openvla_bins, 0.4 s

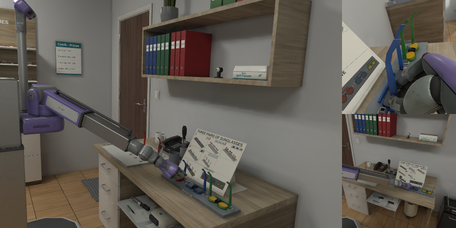R 65 326 1402, 63 57 52, 55 14 -82, 2, tips 16 39 122, 23 59 122, 8 53 123, -8 29 64, -17 31 56. Base. Camera 618, 4 -99 -15

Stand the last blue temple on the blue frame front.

127 127 129 128 128 128 0 128 128 128 128 128 128 128 128 128 128 128 128 128 128 128 128 128 128
